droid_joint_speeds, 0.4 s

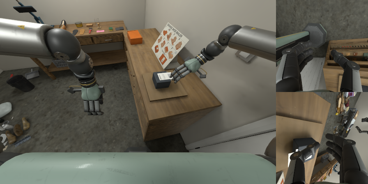R joints 111 53 -116 87 -63 52 11, 543 -235 183, -17 65 -74, -46 61 64, 17, tips 0 -15 142, 23 19 146, 0 19 145, -23 19 146. L joints 131 43 -120 133 -71 32 -5, 352 199 172, -21 0 -98, 98 0 -21, 50, tips 0 34 145, 23 -33 146, 0 -33 146, -23 -33 146. Torso joints 735. Base. Head 0 53. Camera 129 -1 594, 60 0 -80, 0 -100 0

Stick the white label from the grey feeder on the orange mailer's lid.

[-0.42, -0.36, -0.14, -1.16, 0.06, 0.87, 0.14, 0.79, 0.000, 0.002, 0.002, 0.000, 0.000, 0.000, 0.000, 0.000, 0.000, 0.000, 0.000, 0.000, 0.00, 0.00, 0.00, 0.00, 0.00, 0.00, 0.00, 0.61, 0.000, 0.000, 0.000, 0.000, 0.000, 0.000, 0.000, 0.000, 0.000, 0.000, 0.000, 0.000, 0.000, 0.000, 0.000, 0.000, 0.00, 0.00]
